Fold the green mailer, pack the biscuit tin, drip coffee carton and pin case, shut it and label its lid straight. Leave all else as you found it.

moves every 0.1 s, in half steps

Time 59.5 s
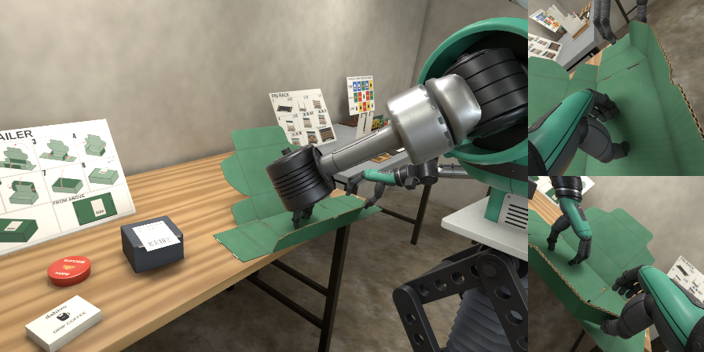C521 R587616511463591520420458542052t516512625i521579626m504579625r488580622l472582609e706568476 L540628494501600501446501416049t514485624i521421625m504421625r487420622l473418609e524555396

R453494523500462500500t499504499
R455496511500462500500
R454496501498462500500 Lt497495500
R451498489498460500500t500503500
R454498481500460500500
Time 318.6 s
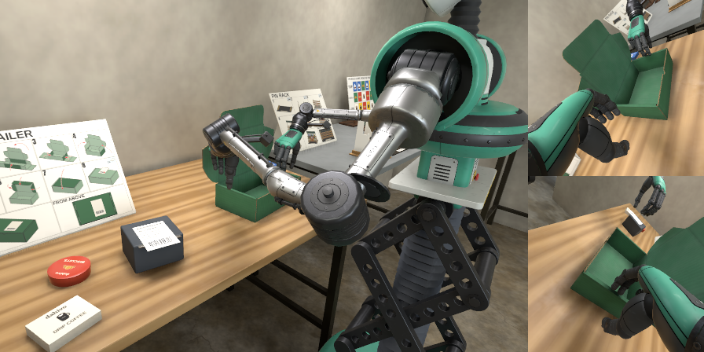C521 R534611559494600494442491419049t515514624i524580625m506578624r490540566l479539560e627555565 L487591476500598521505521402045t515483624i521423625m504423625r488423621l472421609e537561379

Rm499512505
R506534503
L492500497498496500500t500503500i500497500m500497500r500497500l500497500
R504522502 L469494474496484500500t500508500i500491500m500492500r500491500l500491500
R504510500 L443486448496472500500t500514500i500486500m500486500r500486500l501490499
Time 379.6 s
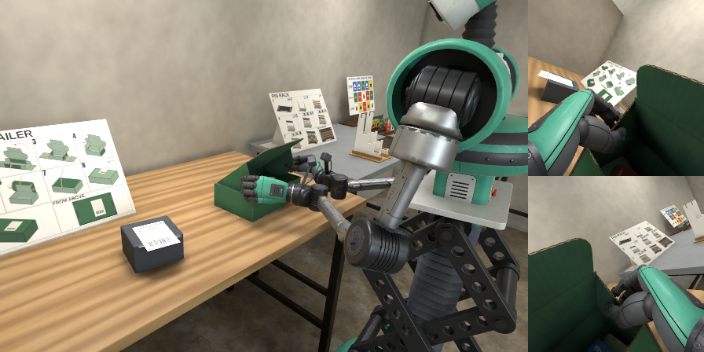C521 R535605548413525542532465588001t521538623i522559628m502550624r489545619l473588610e650591516 L498603500433525570574535558002t518463623i522443627m505450624r488452619l473449609e565590400

Rt498491501i499508498m499511501r499513502l500509497 Lt498508500i500489499m500489501r499488502l499488500
Rt496486501i499514498m500518501r499518503l499512495 Lt498513501i499485497m500485501r499482502l500483500
Rt496481501i499520496m501521501r499520502l500510496 Lt498518502i499479497m500483501r499478502l499483501
Rt496483500i500514498m502516500r499519501 Lt498515501i499486499m499483501r500485501l500484500
Rt498490500i500506499m502510500r500512500l500504498 Lt499508500i500494500r500489501l500488500
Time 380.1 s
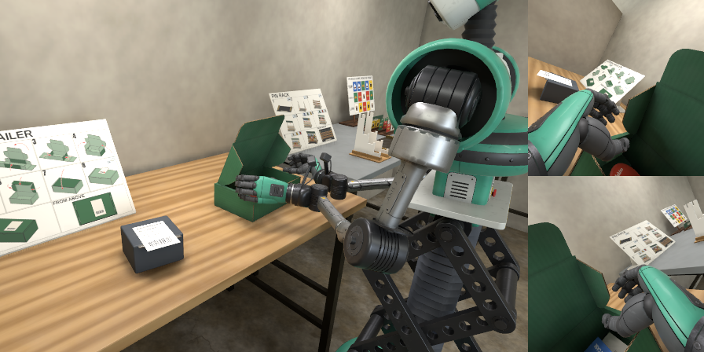C521 R535605548413526541531465588043t516517624i521578624m503574625r487571622l472600604e650591516 L498604501434526570574535557043t515482625i520421625m504427625r487427621l472427610e564590400

Rt499497500i500500501r500509500l500504498 Li501501501
Rm501502501r500505500l500504498 Lm500498500
Rt499501500
Ri500499500l501500500 Li500501500r500499500
Rl500498501
hold
Rl500497502
Rl500497502
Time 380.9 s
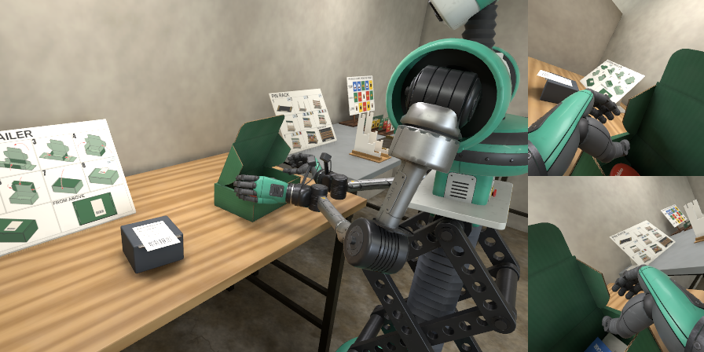C521 R535605548413526541531465588045t515516624i521577625m504577626r487577622l472602603e650591516 L498604500434526570574535557045t515483624i521423625m504423625r487423622l473421610e564590400

Rl500497502
Rl500497502
Rl500497502
Rl501496502
Rl500497501
Rl500496501
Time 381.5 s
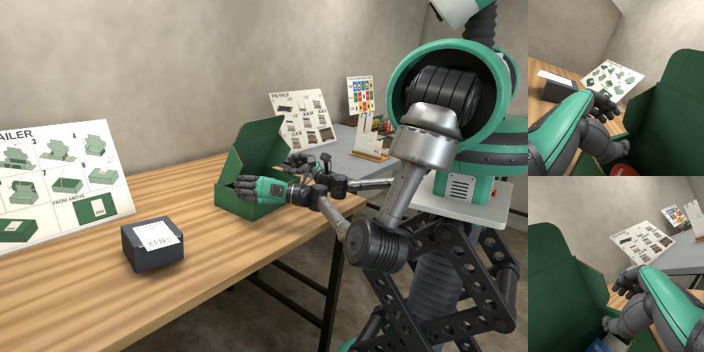C521 R535605548413526541531465588045t515516624i521577625m504577626r487577622l472595607e650591516 L498604500434526570574535557045t515483624i521423625m504423625r487423622l473421610e564590400

Rl500496501
R515496488l500496502 L517496490
R540490468l500497502 L543488472
R560484450l500496501 L567484459
R567482443l500498500 L573480454
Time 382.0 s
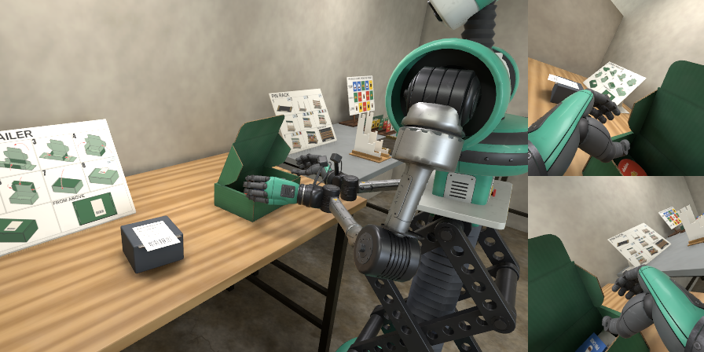C521 R543603541413526541531465588045t515517624i521577625m504577626r487577622l472588609e656591515 L507602495434526570574535557045t515483624i521423625m504423625r487423622l473421610e568590395

R553486455l500498500 L558486464
R526494479l500496500 L528492483
R504498496l500494500
Rl500494500
Rl500495500
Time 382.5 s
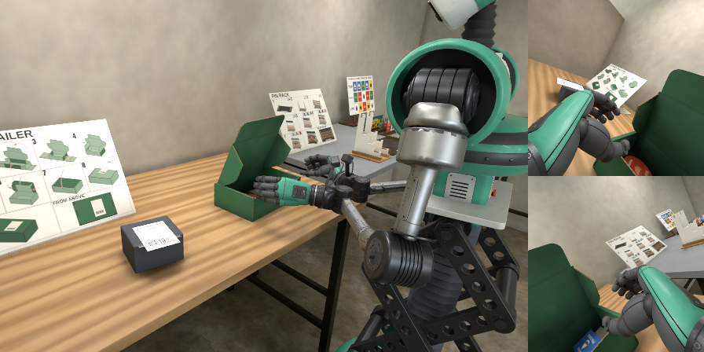C521 R548602536413526541531465588045t515517624i521577625m504577626r487577622l472582609e662590513 L512600491434526570574535557045t515483624i521423625m504423625r487423622l473421610e571590389

hold
L502500498
hold
L502502500
hold
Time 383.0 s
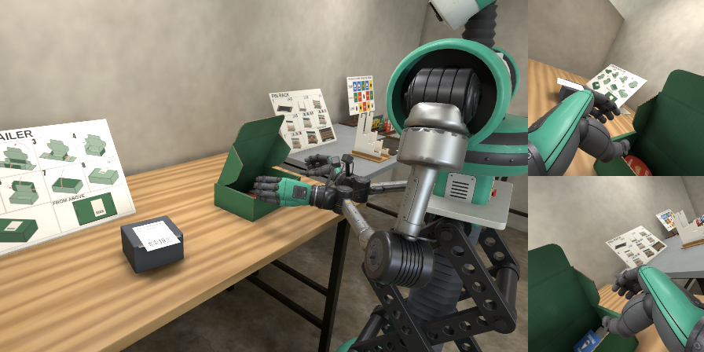C521 R548601536413526541531465588045t515517624i521577625m504577626r487577622l472579609e662590513 L513600491434526570574535557045t515483624i521423625m504423625r487423622l473421610e571590389

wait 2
Rt505502501i500504500m500501500
Rt530517498i501520499m500512502r500505501l500501500
Rt550539486i503542491m500534501r499517500l497509499
Rt549559468i505557476m500556491r497548491l492525492
Rt521567456i505546474m500556482r496553483l490532485
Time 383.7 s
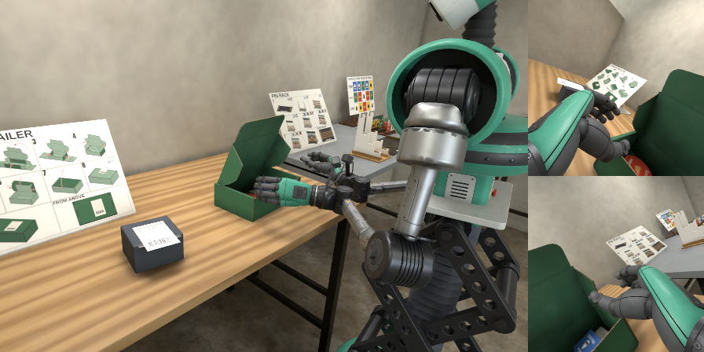C521 R548601536413526541531465588049t564549614i523617618m504610627r486597622l469589608e662590513 L513600491434526570574535557045t515483624i521423625m504423625r487423622l473421610e572590389

Rt493554461i503523483m501537481r496546477l492531480
Rt485531477i501507493l496518486
Rt489511493i501503496m500510491r499511490l498509492
Rt493504499m500507493l499505495
Rt496502500m500506494r500502498 Lt500501501i500499501
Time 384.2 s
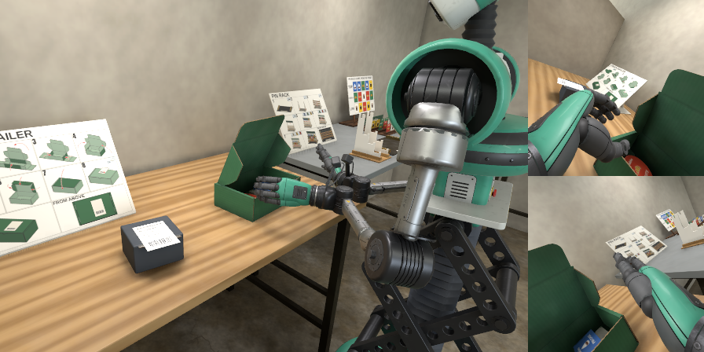C521 R548601536413526541531465588029t558602575i527642598m504651605r482644598l461620588e662590513 L513600491434526570574535557045t515483624i521423625m504423625r487423622l473421610e572590389

Ri500501499 Lt500507502i500492502m500495501r500506498l500501500
Rt499501499 Lt500517501i501485501m501485501r501523487l502516497
Rt501500499 Lt500524499i502476499m502476501r502534467l506535482
Lt500522497i502479497m502476499r503530452l506538460
Lr502515462l503523455
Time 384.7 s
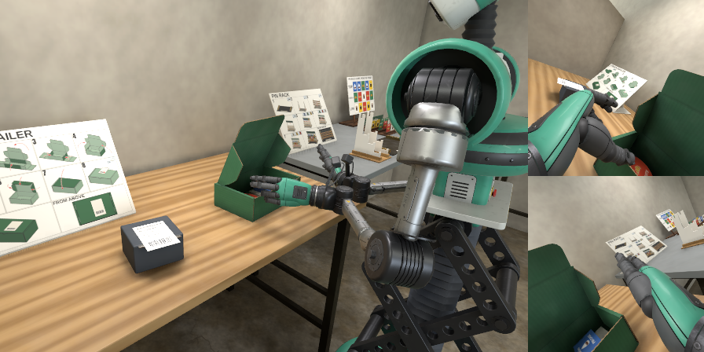C521 R548601536413526541531465588030t556604574i527643597m504654602r482645598l461622586e662590513 L513600491434526570574535557084t515502625i523402626m505405627r489452599l477447600e572590389

Rt499500500
Ll501500490
Lt500501500m500499500r500500495l500499496
Lr500500498l500500498
Lr500500498l500500498
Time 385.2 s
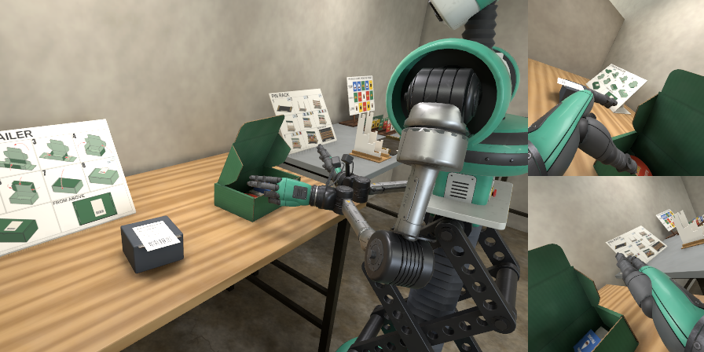C521 R548601536413526541531465588030t555604574i527643597m504654602r482645598l461622586e662590513 L513600491434526570574535557096t515512623i523399626m506394625r490460568l479461561e572590389

Lr500500498l500500499
hold
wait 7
Re505504472
Re511508439
R500500498e513508417
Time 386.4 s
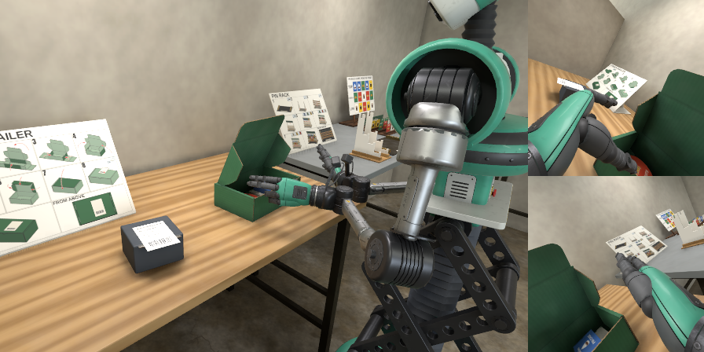C521 R548602537413526541531465588030t555604574i527643597m505654602r482645598l461622586e663591507 L513600491434526570574535557096t515512623i523399626m506394625r490460566l478461559e572590389

R500498498e507504412
Re504500412
Re499494415 L500498500t500495501i501498499m500501500
R510498505505492494500 L500492504496502502500t500489502i501504500m500507500
R519496512509480487500 L501482510492506503500t500484501i501509500m500512500
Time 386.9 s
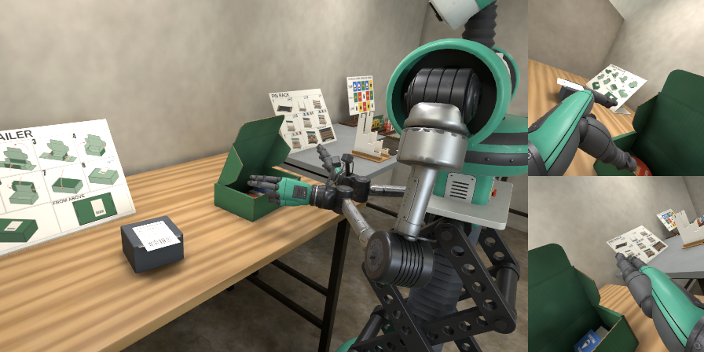C521 R548601536412527540529464589030t555604574i527643597m505654602r482645598l461622586e665590488 L513600491434526570574536556094t515508624i524401626m506396625r490460566l478461559e571590389

R526494517514472481500 L500476516487508505500m500512500
R528494517516470480500 L500472516487510507500t500497500i500503498m500511500
R527492513520470480500 L500472516487510507500t500498500i500498499m500505500
R525492513520472480500 L498474514487510507500i500502499m500503500
R527492515520472480500 L498474516487510507500t500493500i500501500
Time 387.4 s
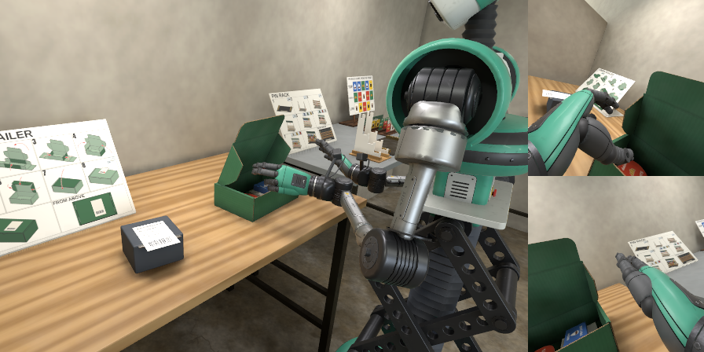C521 R555600540410539521498448585030t555604574i527643597m505654602r482645598l461622586e681585501 L513593496438531572576545546073t515496625i524407626m506410625r490460566l478461559e568589389

R529492515520474480500 L498474514485510506500t500501500i500499500
R529494515522474478500 L500474516485508506500t500501500i500501500e480496500
R528494517522474478500 L500472516487508507500
R526496521522474478500 L500474516487510505500
R521502524524476480500 L498474516487510505500
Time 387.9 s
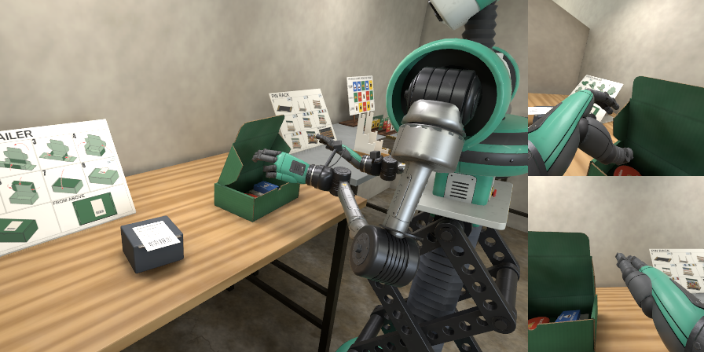C521 R562599543416553509468437570030t555604574i527643597m505654602r482645598l461622586e693575516 L513587500442537573577554533071t515496625i524410625m506410625r490460566l478461559e564588389

R517506526524476480500 L498474516485510506500
R515510526524476480500 L498474514485508506500
R510508521526474481500 L500474514487508507500
R507504513526474483500 L500472516487510507500
R503500508526474483500 L500474516487510505500
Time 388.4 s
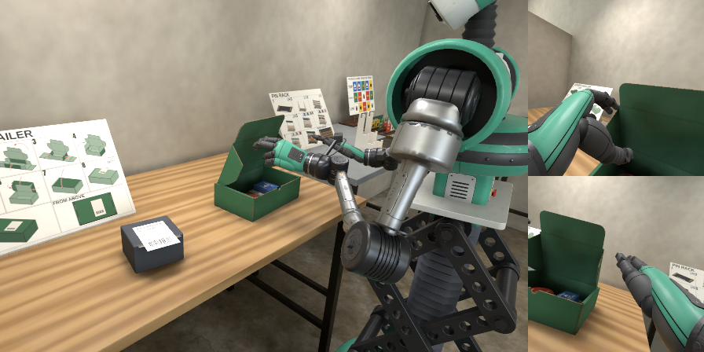C521 R566602548424565504443431545030t555604574i527643597m505654602r482645598l461622586e696565530 L513581504446543572576562520071t515496625i524410625m506410625r490460566l478461559e560587390

R501500506526474483500 L498474516487510505500
R502500504526474483500 L498474516487510507500
R502500504526476483500 L500474516485510506500
R502498504526474483500 L500472516485508506500
R500498502526474485500e495492513 L500474516487508505500
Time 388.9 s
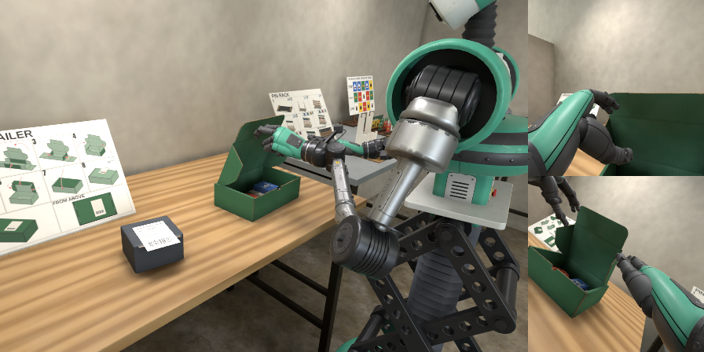C521 R567602550435576504425435514030t555604574i527643597m505654602r482645598l461622586e695556541 L513574508450549571574567506071t515496625i524410625m506410625r490460566l478461559e555585392

R500500504526474485500e497512494 L500474516487510505500
R500500504526474483500e495518491 L500474514487510507500
R502498504524474482500e491504507 L500472514487510507500
R502500504524474482500 L500474516485510506500
R502502504524474482500 L500474516485508504500
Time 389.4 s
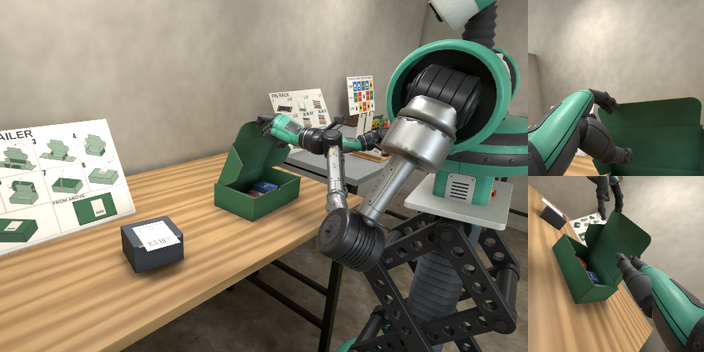C521 R567603551445584507417447482030t555604574i527643597m505654602r482645598l461622586e693556542 L513568512453555569570571492071t515496625i524410625m506410625r490460566l478461559e549584395

R503502506526474483500 L500474516487508505500
R507506513522474480500 L500474516487510507500
R512508521520474478500 L500472516487510507500e468480513
R513516532515472477500 L500474516485510506500
R512524540509470477500 L498474516485510506500
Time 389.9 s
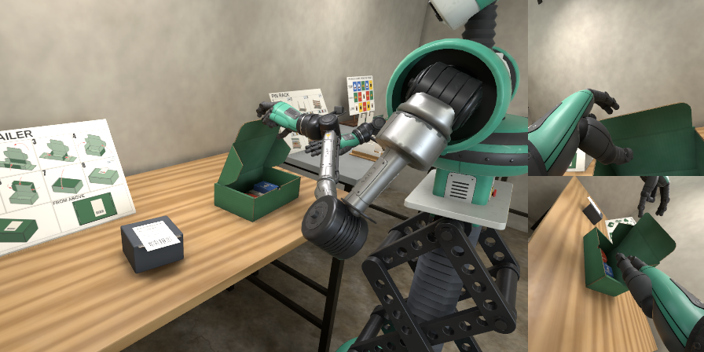C521 R569604555457590512417467456030t555604574i527643597m505654602r482645598l461622586e688550551 L513562516455560566566573479071t515496625i524410625m506410625r490460566l478461559e542580399

R503536543496470481500 L500476516485510504500
R495542546483472488500 L500474516487510505500
R490544541473474493500 L500472516487508507500
R488542537468474497500 L500474516487508507500
R485538525468478499500 L500474518487510505500
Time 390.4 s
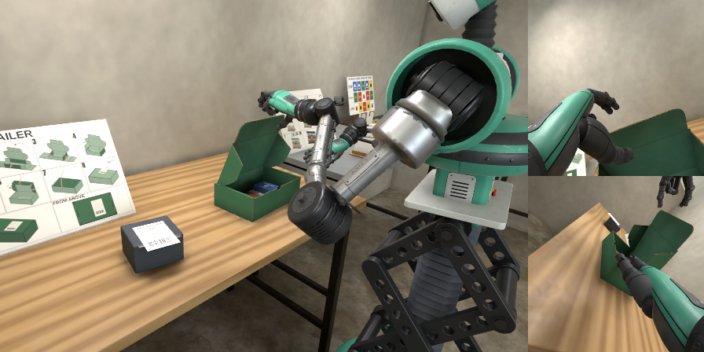C521 R570616565468594488428468438030t555604574i527643597m505654602r482645598l461622586e672563552 L513555520457566562559572464071t515496625i524410625m506410625r490460566l478461559e536575404

R481536512470484501500 L500474516485510504500
R475528489480490500500 L498474516485510506500
R469520469490496499500 L500474516487510507500
R465514456 L500474516487510507500
R465514452 L500474516487510507500
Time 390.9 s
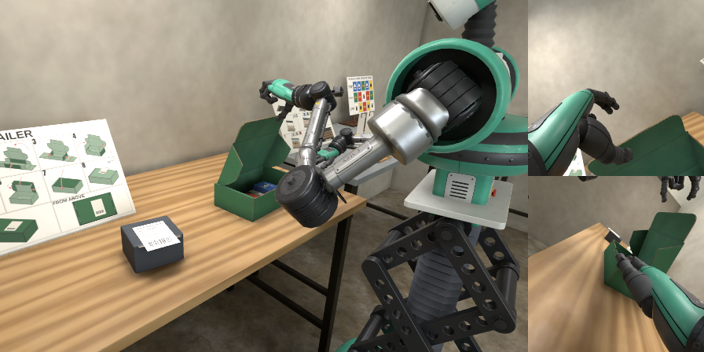C521 R563623561469590471434457439030t555604574i527643597m505654602r482645598l461622586e659570550 L513549525458571557551570450071t515496625i524410625m506410625r490460566l478461559e530569409

R467514452 L490486537485510504500
R468516458 L473502565482508502500e478468558
R477520471 L458522586484506498500e485470569
R489524489 L452538591489504495500
R498520498 L465536567494502495500
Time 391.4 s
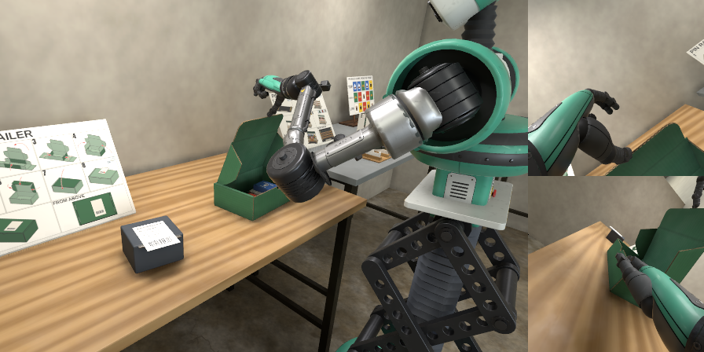C521 R556627552469591471433458439030t555604574i527643597m505654602r482645598l461622586e655573548 L507550538461577550547564439069t514495625i524410625m506410625r490460566l478461559e525562424

L482530532
hold
hold
hold
hold
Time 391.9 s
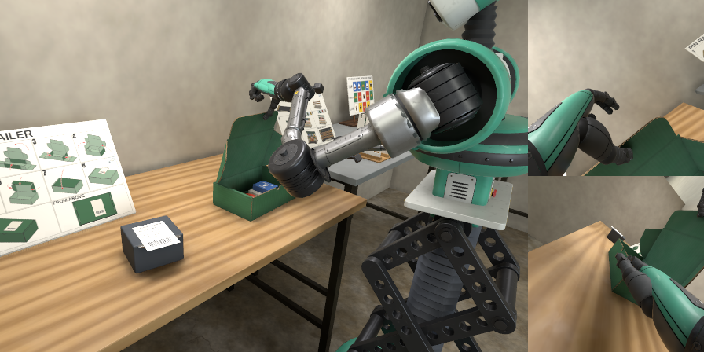C521 R556629552469591471433458439030t555604574i527643597m505654602r482645597l461622586e655573547 L504554544462579549548562438071t515496625i524410625m506410625r490460566l478461559e526562426

hold
L498502500
hold
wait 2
R500504500
R500508500
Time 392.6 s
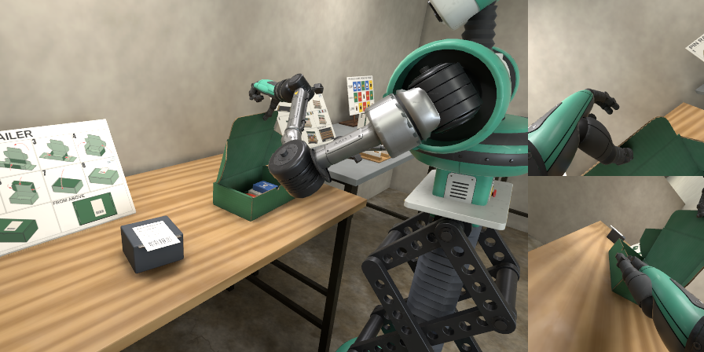C521 R556629552469591471433458439030t555604574i527643597m505654602r482645597l461622586e655573547 L503554544462579549548562438071t515496625i524410625m506410625r490460566l478461559e526562426

R500512500
R500512500
Rr500498503
hold
Rm500498502r500496505
